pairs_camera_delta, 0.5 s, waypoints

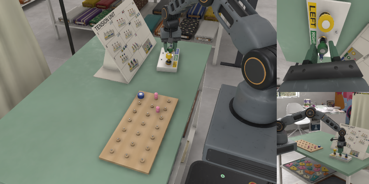R 161 -223 1246, 5 78 63, -100 9 -3, 35. Base. Camera 701, -4 -77 -63

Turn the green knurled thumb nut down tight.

position x=+0 y=+1 z=+0 rotation rx=-0.1 ry=-2.1 rz=-1.7 grip=-13 | base forward=+0 left=+0 turn_left=+0.0
